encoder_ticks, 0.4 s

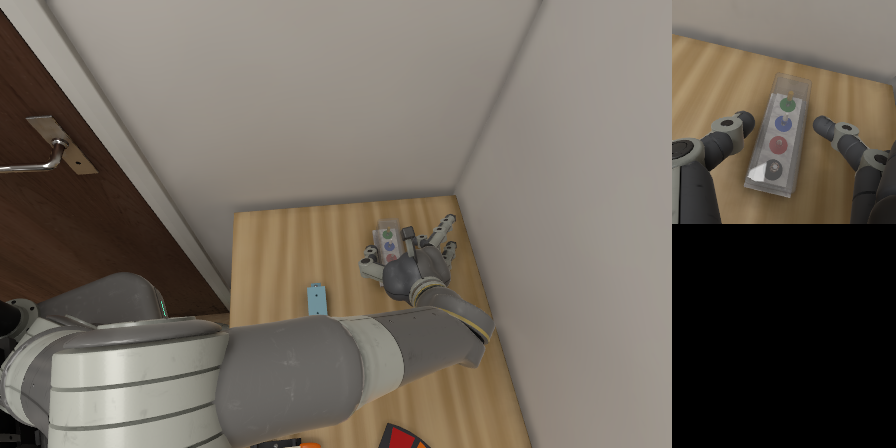R joints 46 38 31 105 24 65 -56, 614 15 61, 19 76 -62, 98 -19 7, 61, tips 0 -43 176, 30 121 161, 0 42 178, -30 117 163. Torso joints 594. Camera 354 -250 763, 22 45 -87, 90 -44 0
2570,2475,2404,3241,2315,2786,1411,61,0,-43,176,30,121,161,0,42,178,-30,117,163,594

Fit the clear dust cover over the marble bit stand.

2576,2454,2407,3237,2306,2811,1417,63,0,-43,176,30,124,157,0,42,179,-30,125,157,594
